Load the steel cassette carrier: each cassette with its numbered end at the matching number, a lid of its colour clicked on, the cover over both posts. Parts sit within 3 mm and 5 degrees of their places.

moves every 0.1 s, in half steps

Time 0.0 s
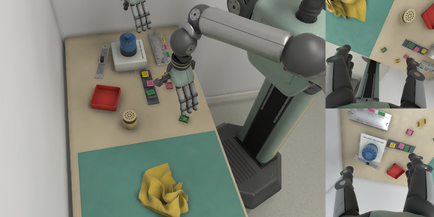C554 R481703508501600500554500416126t500425645i523574647m500574647r477574647e545614548 L522705411501600500446500584126t500576645i523426647m500426647r477426647e587619375

R504498499 L504498499
B501504504
B505515515
B509530529
B512543540
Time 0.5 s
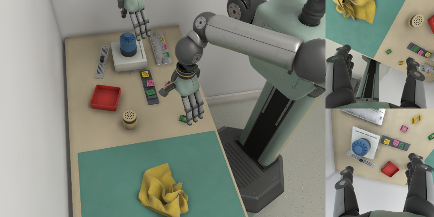C554 R480704497501600499557499418126t500425645i523574647m500574647r477574647e543614537 L526704402501600499442501582126t500576645i523426647m500426647r477426647e593619366

B514551548
B515554552
R503498506 B515553552
B513546545
B510536535
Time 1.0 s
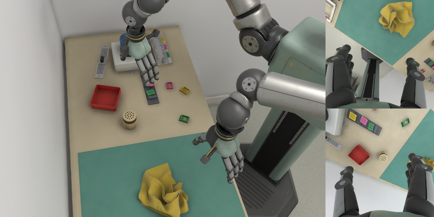C554 R487703438501600501572500430126t500425645i523574647m500574647r477574647e540615492 L549705353500600501428500569126t500576645i523426647m500426647r477426647e621619333

B506522522
hold
hold
hold
hold
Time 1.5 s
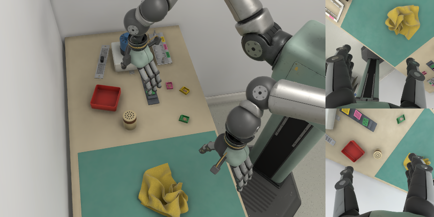C554 R489703429501600500574499433126t500425645i523574647m500574647r477574647e540615483 L554704346501600500426501567126t500576645i523426647m500426647r477426647e627619328

hold
hold
hold
hold
hold
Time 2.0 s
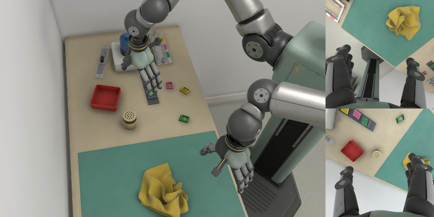C554 R489703428501600500574500433126t500425645i523574647m500574647r477574647e540614482 L555704345501600500425500567126t500576645i523426647m500426647r477426647e627619328

hold
hold
Ri500506498r500506498
Ri500516492r500516492
Ri500516491r500516491
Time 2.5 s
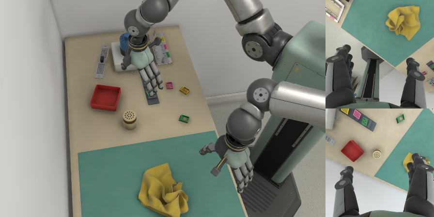C554 R489703428501600500574500433126t500425645i523580645m500574647r477580645e540614482 L555704345501600500425500567126t500576645i523426647m500426647r477426647e627619328

Ri500522485r500522485
Ri500516489r500516489
Ri500512491r500512491
hold
Ri500501499r500501499
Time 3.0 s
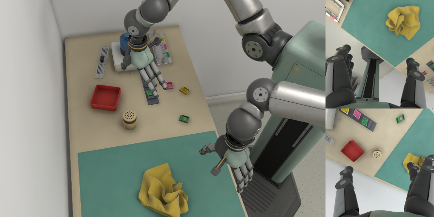C554 R489703428501600500574500433126t500424645i523601631m500574647r477601631e540615483 L555704345501600500425500567126t500576645i523426647m500426647r477426647e627619328

Rt500502500m500498500
R508502501500498500500t500506500m500495500
R514508502500494500500t500509500m500492500
R523516503498488502500t500510500m500490500
R531522502498480502500t500510500m500490500
R537528503498472502500t500508500m500489500
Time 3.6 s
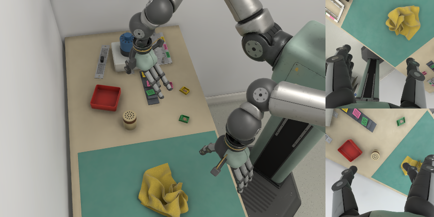C554 R493707428500600500580500440109t500436645i523601631m500562647r477601631e541616486 L555704345501600500425500567126t500576645i523426647m500426647r477426647e627619328

R543536504498462502500t500507499m500489499
R547540503496454501500t500506499m500489499
R549542505496446501500t500506500m500490500
R549542505496442503500t500507500m500489500
R549540503494440501500t500508500m500489500
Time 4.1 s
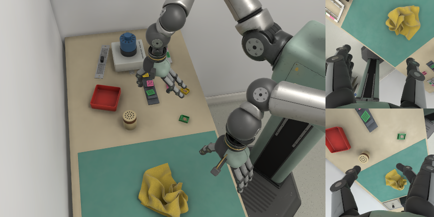C554 R504717429500600497597500476086t500444645i523601631m500548646r477601631e542622494 L555704345501600500425500567126t500576645i523426647m500426647r477426647e627619328

R547538503494438499500t500509500m500488500
R545538504496438501500t500509500m500488500
R545538504496438501500t500509500m500488500
R543538504496436499500t500509500m500490500e497512508
R543538504495438497500t500509500m500495500e494510503
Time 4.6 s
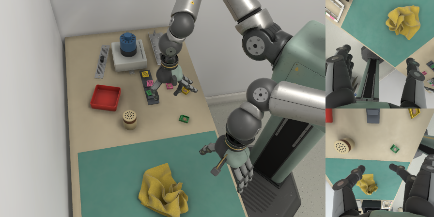C554 R517729430504600492592500540055t500456645i523601631m500529647r477601631e542626499 L555704345501600500425500567126t500576645i523426647m500426647r477426647e627620328

R545538504495438497500t500509500m500497500
R545540504495438497500t500510500
R543542504495438497500t500511499
R541546504497440496500t500503499i500501499m500494499r500501499
R539550502497442496500t500510497i500499501m500483495r500499501
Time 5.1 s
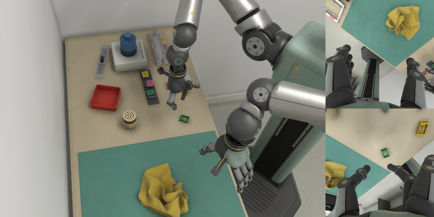C554 R528741431512599493554500584039t500469645i523601631m500525646r477601631e538631499 L555704345501600500425500567126t500576645i523426647m500426647r477426647e627620328

R533552501499448496500t500502500i500502498m500501500r500502498
R524550500499458496500t500502500i500502498m500501500r500502498
R518548501500466498500t500501501m500509502
R512544500500474498500i500503497r500503497
R508538499500482498500m500504501
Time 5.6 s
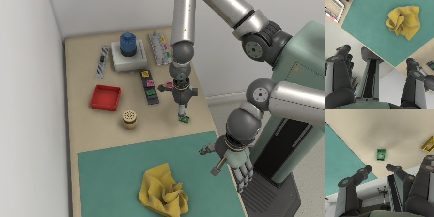C554 R534755431518598498519499598034t500472644i523600632m500524646r477600632e527641494 L555704345501600500425500567126t500576645i523426647m500426647r477426647e627620328

R504530499500490500500
R502520502
R502512502
hold
hold
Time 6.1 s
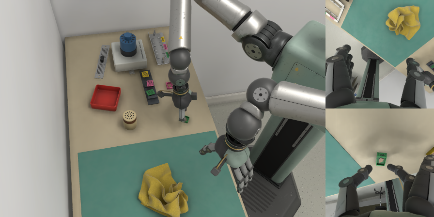C554 R535761431518598498514499599035t500473645i523600631m500526646r477600631e524646493 L555704345501600500425500567126t500576645i523426647m500426647r477426647e627620328

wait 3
R506496499
hold
hold
R502500502
R501508506e497502496
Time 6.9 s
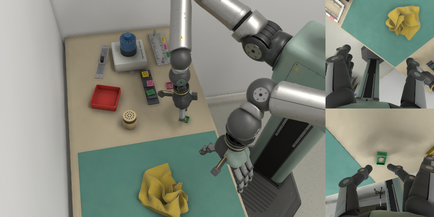C554 R535760431518598498514499599035t500473645i523600631m500526646r477600631e524646493 L555704345501600500425500567126t500576645i523426647m500426647r477426647e627620328

R501518510500498500500
R501524508
R499526506
R501520504
R502514502t500501500i500503498m500499500r500503498
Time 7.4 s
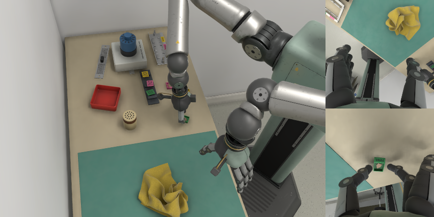C554 R534767433518598498513499599035t500473645i523600631m500526646r477600631e523650493 L554704345501600500425500567126t500576645i523426647m500426647r477426647e627620328

R502510500t500504500m500496500
R502506500
R502502500t500504500m500496500
Rt500501500m500499500
Rt500504499i500498502m500494498r500498502
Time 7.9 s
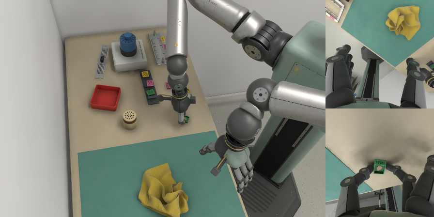C554 R535769433518598498513499599028t500477645i523602629m500522646r477602629e522652493 L555704345501600500425500567126t500576645i523426647m500426647r477426647e627619328

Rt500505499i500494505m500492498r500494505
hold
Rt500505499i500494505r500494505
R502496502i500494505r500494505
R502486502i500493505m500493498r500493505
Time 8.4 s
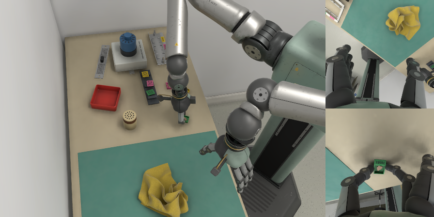C554 R534768433518598498513499599025t500478645i523596635m500520646r477596635e522652493 L555704345501600500425500567126t500576645i523426647m500426647r477426647e627619328

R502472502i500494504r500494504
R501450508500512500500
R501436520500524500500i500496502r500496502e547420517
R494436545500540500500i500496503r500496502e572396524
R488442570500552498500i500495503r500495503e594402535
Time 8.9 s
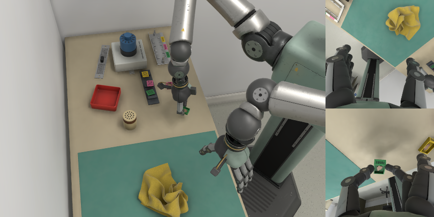C554 R533756438517598495531499595023t500478644i523588640m500519646r477587640e533634496 L555704345501600500425500567126t500576645i523426647m500426647r477426647e627619328

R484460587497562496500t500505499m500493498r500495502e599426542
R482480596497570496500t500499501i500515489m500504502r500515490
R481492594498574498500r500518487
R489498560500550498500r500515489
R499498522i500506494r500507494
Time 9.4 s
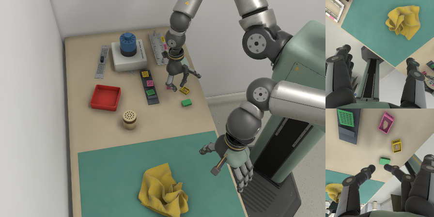C554 R528750459513598484578500562021t500480645i523600632m500518646r477600631e556621506 L555704345501600500425500567126t500576645i523426647m500426647r477426647e627620328

hold
R502498500500500500500i500502498
R501498506500502500500t500496500i500504496m500504500
R498500514502504502500t500493500i500504496m500507500
R494500527505512505500
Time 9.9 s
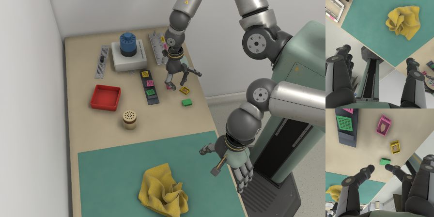C554 R528750461513598485580499560027t500477645i523600632m500522646r477602629e556621506 L555704345501600500425500567126t500576645i523426647m500426647r477426647e627620328

R488500540509520507500i500504496
R483502553516532510500i500504496
R481504563522544511500
R482516557524546511500
R486534544523542507500
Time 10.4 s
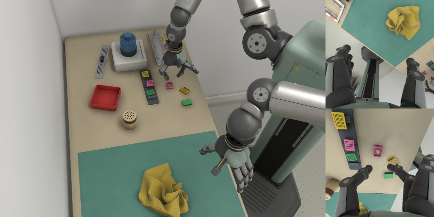C554 R523752475502600498595499531035t500473645i523599632m500526647r477602629e558619506 L555704345501600500425500567126t500576645i523426647m500426647r477426647e627620328

R492546525519532505500
R496548511513522504500
R501538504506512501500
R504524501
R504512501
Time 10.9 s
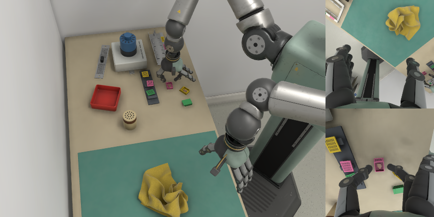C554 R521763479500600508599499513035t500473645i523599632m500526647r477602629e547628505 L554705345501600500425500567126t500576645i523426647m500426647r477426647e627619328

hold
hold
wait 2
R502504498
R501510496500498502500
R500512498
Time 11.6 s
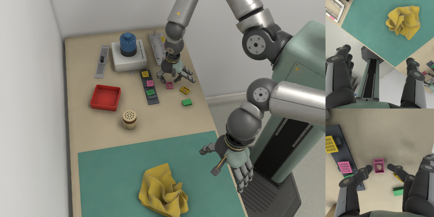C554 R521765479500600508599499514035t500473645i523599632m500526647r477602629e546629505 L555704345501600500425500567126t500576645i523426647m500426647r477426647e627620328

R500512498
R500510498
R502506500t500502500i500503497m500498500
R504504501t500505500m500495500
R504504499
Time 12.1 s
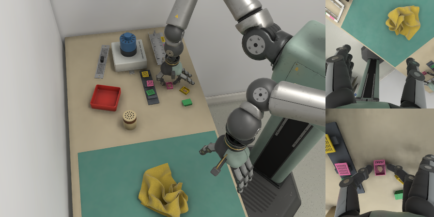C554 R521768479499600508599500514032t500474645i523599633m500524646r477602629e544632506 L555704345501600500425500567126t500576645i523426647m500426647r477426647e627619328

R502502500t500505500i500504496m500495500
Rt500503499i500504497m500496499r500499501
Rt500505498i500501499m500492497r500495504
Ri500497502r500494505
Rt500505499i500494505m500492498r500494505
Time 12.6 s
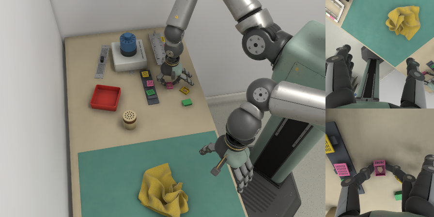C554 R520769479499600508599500514024t500478644i523599633m500520646r477599632e544632506 L555704345501600500425500567126t500576645i523426647m500426647r477426647e627619328

Ri500494505r500494505
R502496500i500493505r500494505
R502488500i500496503r500493505
R502474502500502500500
R503454504500508500500i500498501
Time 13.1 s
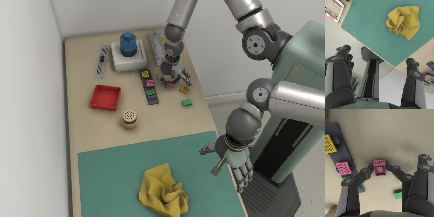C554 R520766479499600508599499514024t500478645i523592638m500520646r477590639e545630506 L554704345501600500425500567126t500576645i523426647m500426647r477426647e627619328

R502438512500518500500i500499501r500496502
R497432537498534498500
R493436560496550499500i500498501r500496502
R488458581496560499500i500499500r500496502
R485482591496564499500
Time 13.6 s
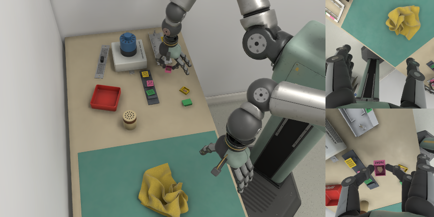C554 R518751491503600506597499477024t500478645i523588640m500520646r477585642e560619506 L555704345501600500425500567126t500576645i523426647m500426647r477426647e627619328

R484494595496568499500i500498501
R483498593496570501500i500495503
R485498593496570501500
R487498593496568501500
R488500595496566503500
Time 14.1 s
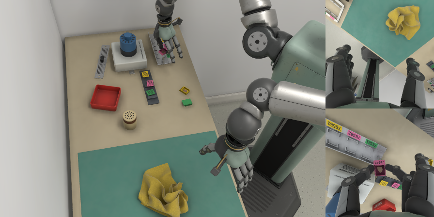C554 R513750517504600499563496423024t500478645i523585642m500520646r477583643e565623512 L555704345501600500425500567126t500576645i523426647m500426647r477426647e627620328

R485502593498562502500
R486510587498552502500
R489522576498540502500
R493536550500526502500
R497544521500514502500
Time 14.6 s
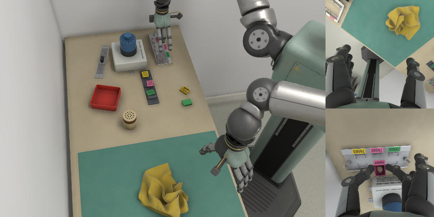C554 R510754537501600495526495403024t500478645i523584642m500520646r477583643e565632519 L555704345501600500425500567126t500576645i523426647m500426647r477426647e627620327

R501536506
R502520502
R504508497
R504502499500500500500
hold
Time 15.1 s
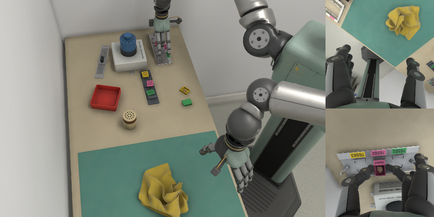C554 R509762538501600495522495403024t500478645i523584642m500520646r477583643e563636520 L555704345501600500425500567126t500576645i523426647m500426647r477426647e627620327

R502498500
hold
R502502500
R500506500
R498510498
